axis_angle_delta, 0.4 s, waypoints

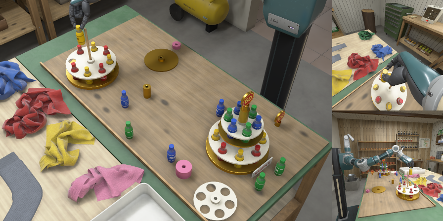R 654 -581 281, 46 18 -87, 35 -94 -1, 5, tips 16 33 124, 16 61 125, 7 45 65, -10 42 58, -22 41 53. Base. Camera 1455 471 1193, -53 -42 -74, -62 79 0

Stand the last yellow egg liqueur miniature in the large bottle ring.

position: 0.8 -7.5 -8.9; rotation: -0.72 -0.68 -0.14 0.4; gripper: 0.0; thumb: 0.0 0.7 -0.2; index: 0.1 -0.7 -0.2; middle: 0.0 -0.1 0.0; ring: 0.0 0.0 0.0; little: 0.0 0.0 0.0
base: 0.0 0.0 0.0
